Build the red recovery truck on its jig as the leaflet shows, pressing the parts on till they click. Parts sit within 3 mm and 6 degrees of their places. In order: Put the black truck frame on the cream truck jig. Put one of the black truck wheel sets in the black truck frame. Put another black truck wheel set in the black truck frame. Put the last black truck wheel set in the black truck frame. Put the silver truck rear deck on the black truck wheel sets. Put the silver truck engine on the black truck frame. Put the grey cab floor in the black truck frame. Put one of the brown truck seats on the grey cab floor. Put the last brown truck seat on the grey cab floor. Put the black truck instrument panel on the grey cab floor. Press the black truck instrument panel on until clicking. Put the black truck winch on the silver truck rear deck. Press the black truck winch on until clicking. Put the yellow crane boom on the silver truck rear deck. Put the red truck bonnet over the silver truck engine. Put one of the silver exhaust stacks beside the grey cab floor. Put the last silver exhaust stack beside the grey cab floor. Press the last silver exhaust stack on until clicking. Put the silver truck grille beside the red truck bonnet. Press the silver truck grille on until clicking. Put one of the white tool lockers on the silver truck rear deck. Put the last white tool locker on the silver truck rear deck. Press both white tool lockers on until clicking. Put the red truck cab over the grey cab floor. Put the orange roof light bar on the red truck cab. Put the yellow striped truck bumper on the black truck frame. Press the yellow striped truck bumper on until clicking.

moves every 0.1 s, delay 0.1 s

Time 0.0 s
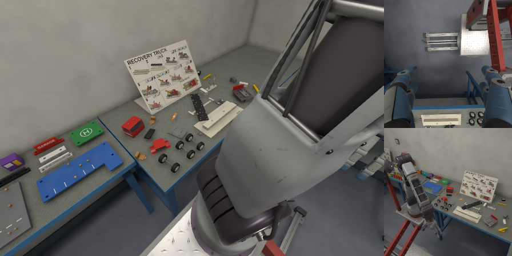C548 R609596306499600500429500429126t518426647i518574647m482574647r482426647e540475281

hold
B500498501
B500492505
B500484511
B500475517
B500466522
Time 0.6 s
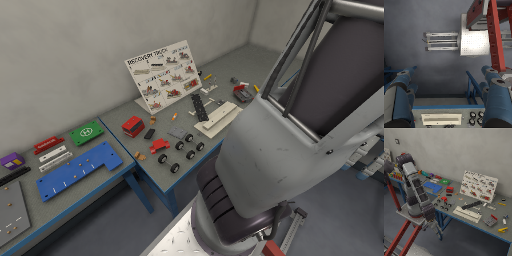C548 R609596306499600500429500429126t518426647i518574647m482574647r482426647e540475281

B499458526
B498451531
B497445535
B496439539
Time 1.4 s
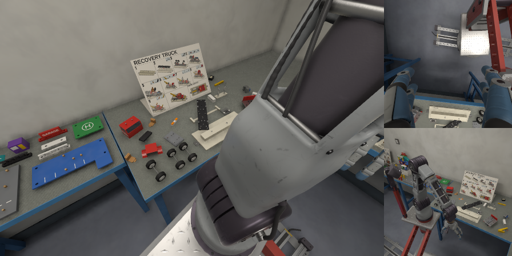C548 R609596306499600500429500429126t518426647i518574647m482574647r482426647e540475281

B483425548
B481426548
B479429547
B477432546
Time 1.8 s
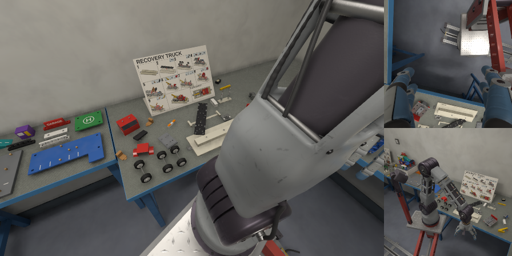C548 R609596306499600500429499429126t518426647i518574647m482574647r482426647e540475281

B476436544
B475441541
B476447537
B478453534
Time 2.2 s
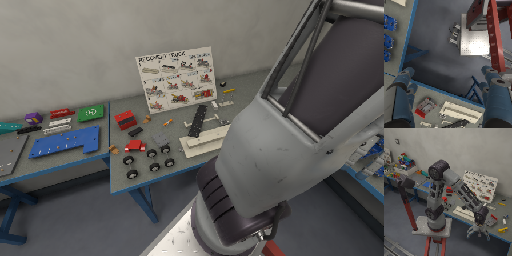C548 R609596306499600500429499429126t518426647i518574647m482574647r482426647e540475281

B479460529
B482467525
B485474519
B489482514
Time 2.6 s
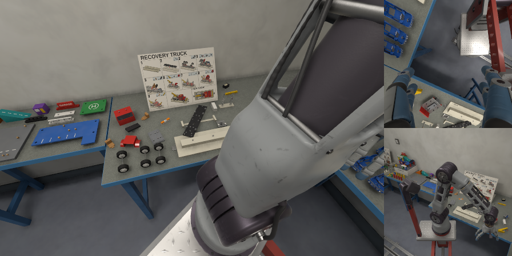C548 R609596306499600500429499429126t518426647i518574647m482574647r482426647e540475281

B493489508
hold
hold
hold
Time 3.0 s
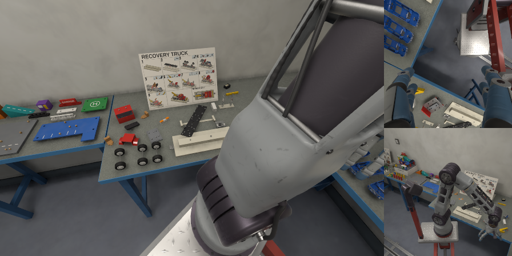C548 R609596306499600500429499429126t518426647i518574647m482574647r482426647e540475281

hold
hold
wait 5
R496496504500499500500t500503500i500497500m500497500r500503500
R490492508500497500500t500507500i500493500m500493500r500507500
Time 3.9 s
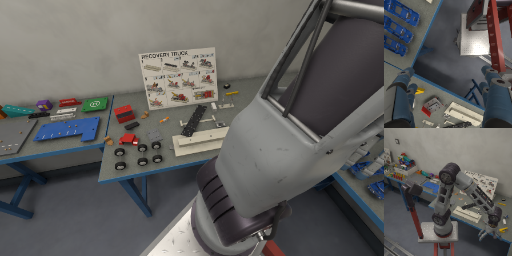C548 R609596306499600500429499429126t518426647i518574647m482574647r482426647e540475281

R480494517500493500500t500510500i500490500m500490500r500510500
R471500525500489500500t500511500i500490500m500490500r500510500
R461505534500485500500t500509500i500490500m500490500r500510500
R455506539500481500500t500507500i500489500m500489500r500511500
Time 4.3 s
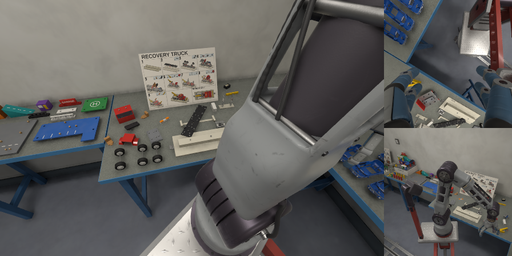C548 R600594314500600500438499422108t518438647i518562647m482562647r482438647e535474281

R451506543501477500500t500505500i500489500m500489500r500511500
R449507545501474501500t500505500i500489500m500489500r500511500
R447507545501473501500t500506500i500489500m500489500r500511500
R447507546501472501500t500507500i500491500m500491500r500509500
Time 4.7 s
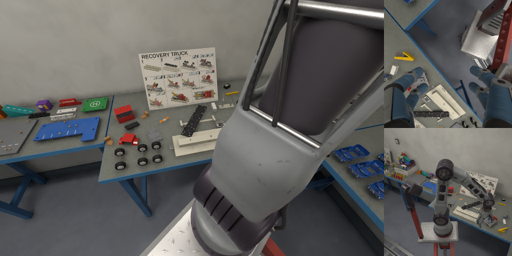C548 R581597331500600499466499406088t518445647i518549647m482549647r482451647e528473283

R447507545501472500500t500508500i500496500m500496500r500504500
R447507546501471501500t500508500i500497500m500497500r500503500
R447507546501471501500t500499500i500495500m500495500r500505500
R447507546501472501500t500506500i500483498m500483498r500517498
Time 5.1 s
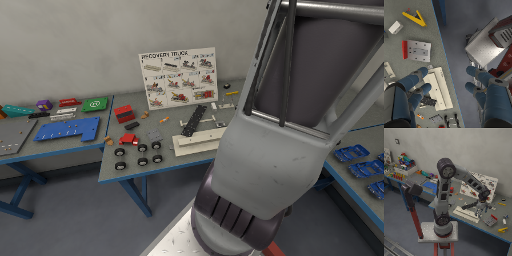C548 R560600349500600499505499400072t518455647i518543647m482543647r482457647e526473288

R447507546501472501500t500499500i500500499m500500499r500500499
R447507546501473501500t500504500i500504500m500504500r500496500
R448507545501475501500t500503500i500508501m500508501r500493501
R450507543500477501500t500502499i500504500m500504500r500496500
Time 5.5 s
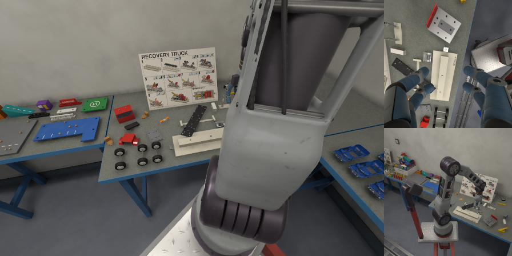C548 R539603367501600500542499409068t518456647i518540646m482540646r482460646e524475298

R455506539500480501500
R462506533501484501500r500499500
R472506525501489501500
R481507517501493500500
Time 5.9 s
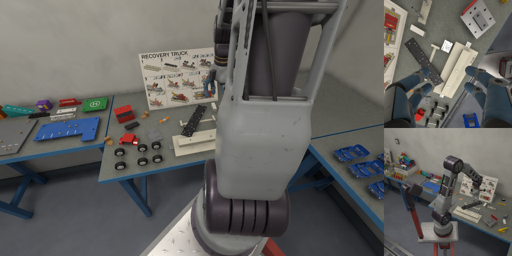C548 R522605382500600500564500423068t518458646i518542646m482542646r482458647e519479311

R490505509
R496502504
R500500501500500501500
hold
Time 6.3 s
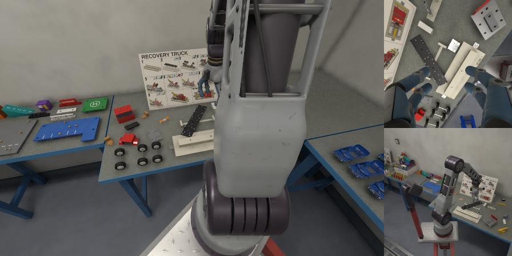C548 R518607385501600500567500426068t518458646i518542646m482542646r482458647e517481315

hold
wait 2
B500500503
B500500514
B500501530
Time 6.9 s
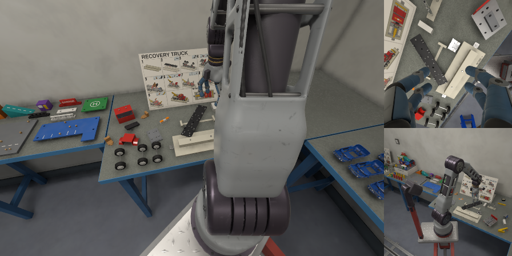C548 R518607385500600500567500426068t518458646i518542646m482542646r482458647e517481315

B501501546
B501500559
B500500569
B500501575
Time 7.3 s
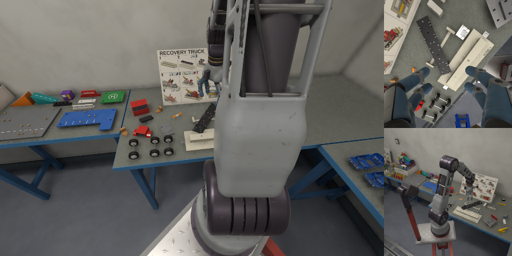C548 R518607385500600500567500426068t518458646i518542646m482542646r482458647e517481315

B501501577
B501500575
B500500570
B500500560
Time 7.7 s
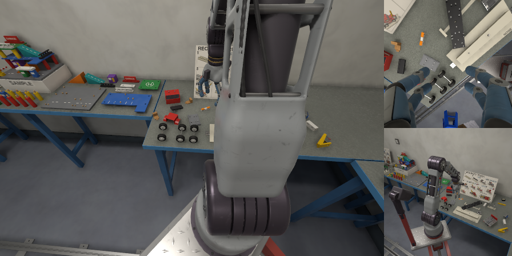C548 R518607385500600500567500426068t518458646i518542646m482542646r482458647e517481315

B500500547
B500500532
B500501516
hold
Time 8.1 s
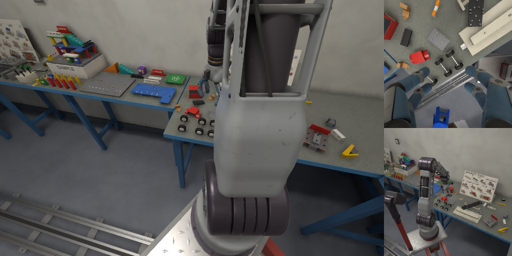C548 R518606385500600500567500426068t518458646i518542646m482542646r482458647e517481315

hold
hold
hold
hold
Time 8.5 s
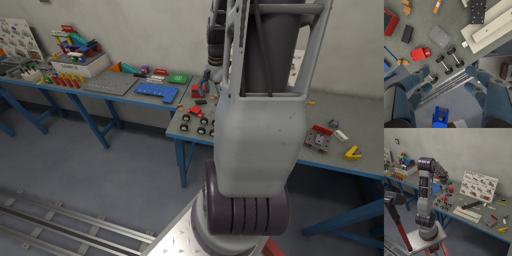C548 R518607385500600500567500426068t518458646i518542646m482542646r482458647e517481315

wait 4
R504497501
R510494503
R521499507
R530508510
R540516513
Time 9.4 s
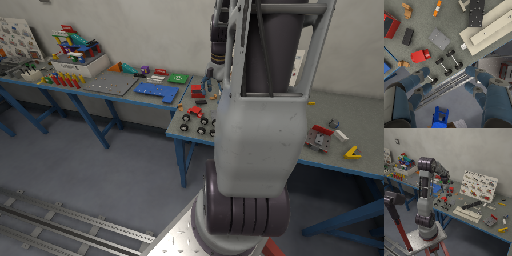C548 R522605387500600500567500426068t518458646i518542646m482542646r482458647e519481316

R547519515
R554521518500501500500
R556522519
R558522519500501499500
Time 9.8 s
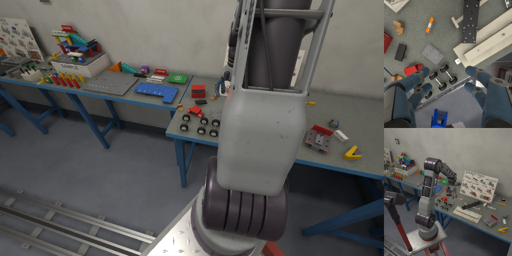C548 R540612392499600500567500426068t518458646i518542646m482542646r482458647e527486325

R557522518
R558522519
R557522519
R554520518
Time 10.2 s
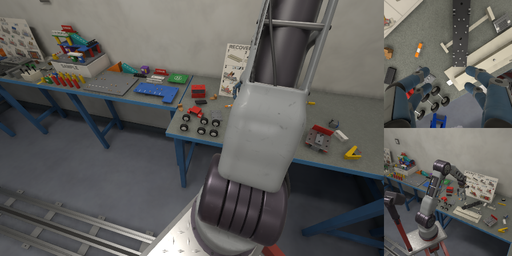C548 R563621400499600499566500425068t518458646i518542646m482542646r482458647e540495335

R550519516500501499500
R543517514
R534516511
R521514507
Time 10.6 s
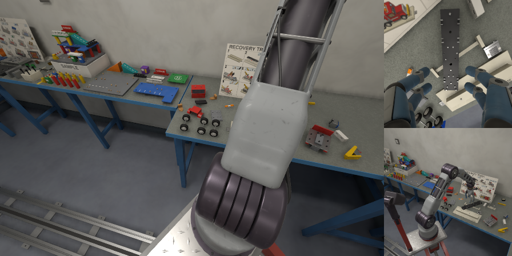C548 R584629407499600499566500424068t518458646i518542646m482542646r482458647e552506343

R510514504
R503509501
R501504500
hold
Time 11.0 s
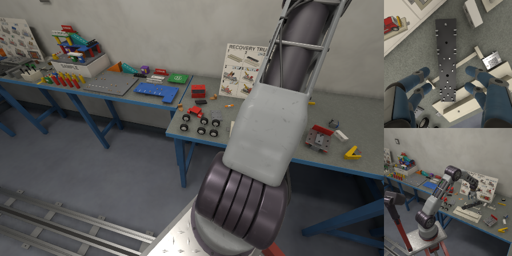C548 R589634409500600499566499424068t518458646i518542646m482542646r482458647e556511346

hold
hold
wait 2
R503495503
R508490507500500501500
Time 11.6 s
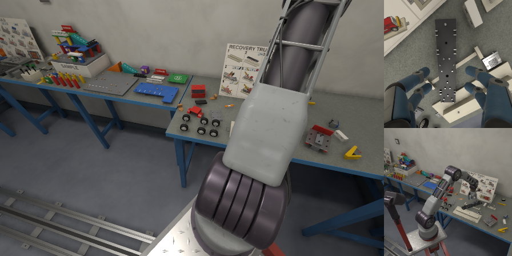C548 R589634409500600499565499424068t518458646i518542646m482542646r482458647e556511346

R517492515499500502500
R524498522498500502500
R526502525498500502500
R524501523499500502500
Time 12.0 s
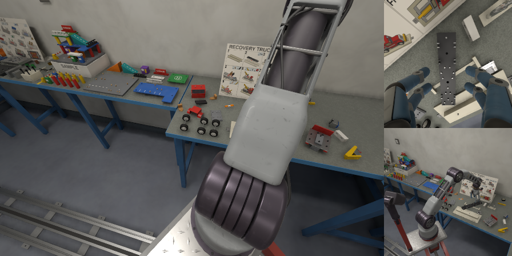C548 R597632415498600498566500424068t518458646i518542646m482542646r482458647e559515348

R517506516
R509512508
R503510503
hold
